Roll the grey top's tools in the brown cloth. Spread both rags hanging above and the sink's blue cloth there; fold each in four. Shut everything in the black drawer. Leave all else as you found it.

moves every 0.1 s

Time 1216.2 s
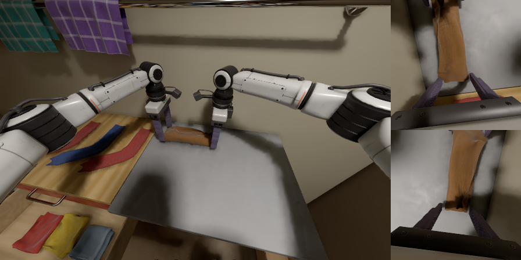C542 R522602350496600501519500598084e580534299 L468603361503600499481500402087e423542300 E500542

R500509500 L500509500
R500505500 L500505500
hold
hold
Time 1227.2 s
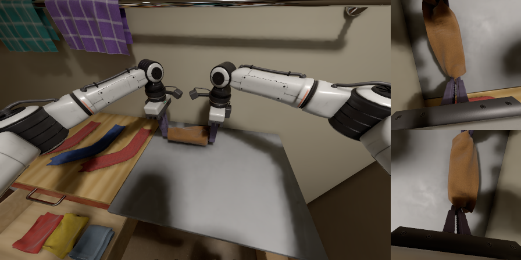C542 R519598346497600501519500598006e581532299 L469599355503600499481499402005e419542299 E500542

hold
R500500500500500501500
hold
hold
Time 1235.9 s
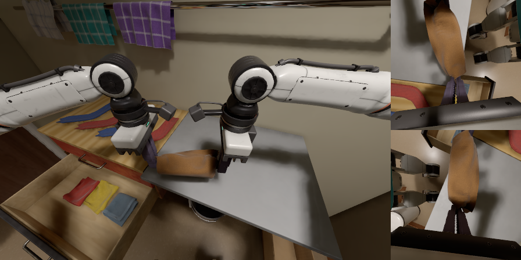C542 R521586303496600500509500600005e597525292 L470586308504600499491500400005e396535288 E500542

B500500503
B500500503
hold
B500500502
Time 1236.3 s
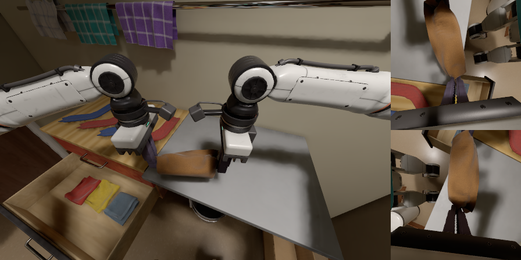C542 R521586303496600500509500600005e597525292 L470586308504600499491500400005e396535288 E500542

hold
hold
hold
B500500501
hold
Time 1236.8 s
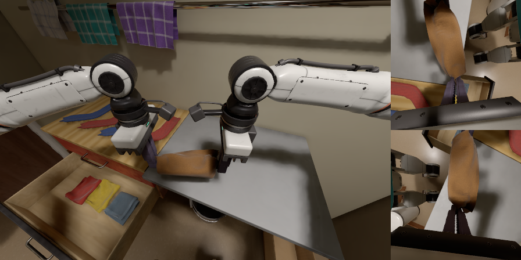C542 R521586303496600500509500600005e597525292 L470586308504600499491500400005e397535288 E500542

B500500502
B500500503
B500500504
B500500505
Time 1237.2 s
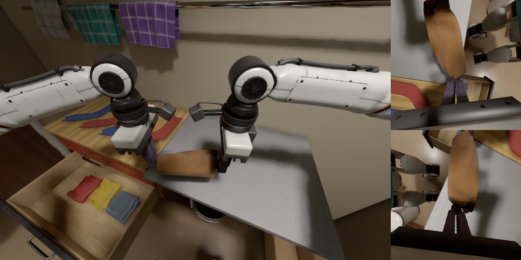C542 R521586303496600500509500600005e597525292 L470586308504600499491500400005e397535288 E500542

B500500505
B500500505
B500500506
B500500506
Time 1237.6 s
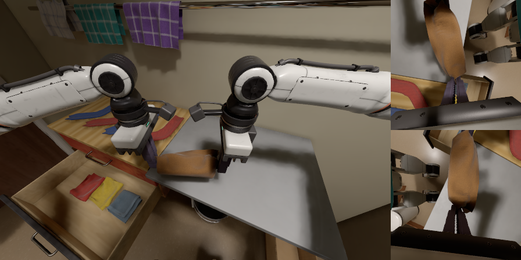C542 R521586303496600500509500600005e597525292 L470586308504600499491500400005e397535288 E500542

B500500506
B500500507
B500500508
B500500508
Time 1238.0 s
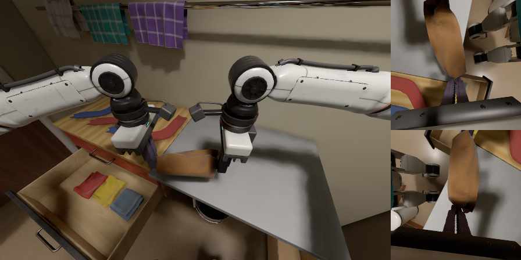C542 R521586303496600500509500600005e597525292 L470586308504600500491500400005e397535288 E500542

B500500508
B500500508
B500500508
B500500509
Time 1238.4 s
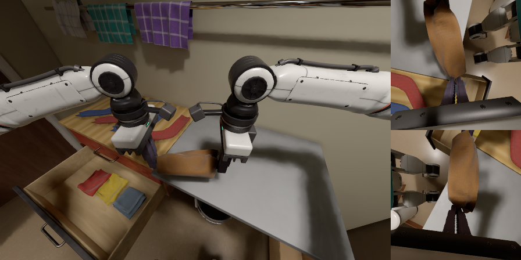C542 R521586303496600500509500600005e597525292 L470586308504600500491500400005e397535288 E500542

B500500509
B500500509
B500500508
B500500508
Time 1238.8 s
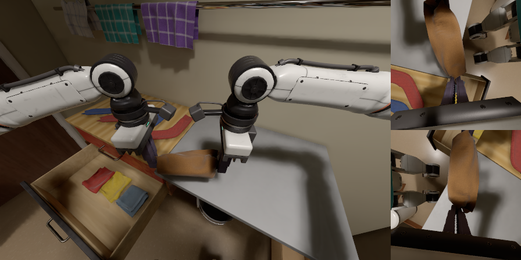C542 R521586303496600500509500600005e597525292 L470586308504600500491500400005e397535288 E500542

B500500509
B500500509
B500500508
B500500508
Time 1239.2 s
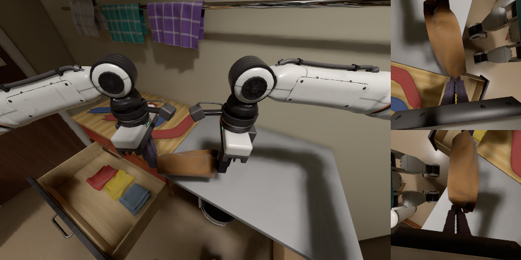C542 R521586303496600500509500600005e597525292 L470586308504600500491500400005e396535288 E500542

B500500508
B500500507
B500500507
B500500507
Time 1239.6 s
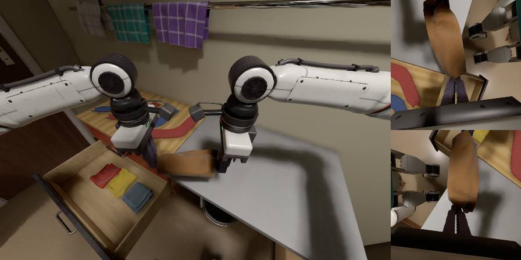C542 R521586303496600500509500600005e597525292 L470586308504600499491500400005e397535288 E500542

B500500506
B500500505
B500500505
B500500505
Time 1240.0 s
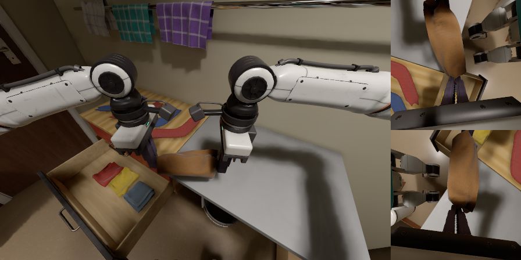C542 R521586303496600500509500600005e597525292 L470586308504600499491500400005e396535288 E500542

B500500505
B500500504
B500500503
hold
